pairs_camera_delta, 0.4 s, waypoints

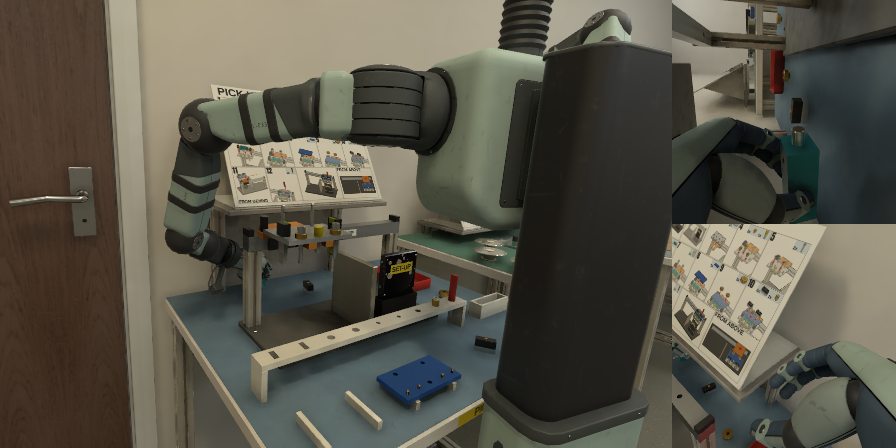R 247 -197 1041, -41 87 -27, -78 -18 60, 29, tips 12 18 105, 20 60 105, 5 61 105, -8 34 55. L -203 138 962, -10 63 77, -92 24 -32, 22, tips 13 -22 104, 20 -56 105, 6 -57 105, -9 -35 48. Base. Camera 401, 5 -98 -21

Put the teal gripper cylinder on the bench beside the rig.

R: position x=+0 y=+0 z=+0 grip=+1 thumb thumb_x=+0 thumb_y=+0 thumb_z=-1 middle middle_x=+0 middle_y=+0 middle_z=+0 ring ring_x=+0 ring_y=+0 ring_z=+0 | L: position x=-49 y=+3 z=-71 rotation rx=-2.2 ry=-0.2 rz=-1.6 grip=-15 thumb thumb_x=+2 thumb_y=-18 thumb_z=-6 index index_x=-1 index_y=+9 index_z=-2 middle middle_x=+0 middle_y=+8 middle_z=-3 ring ring_x=+0 ring_y=-1 ring_z=-2 | base forward=+0 left=+0 turn_left=+0.0
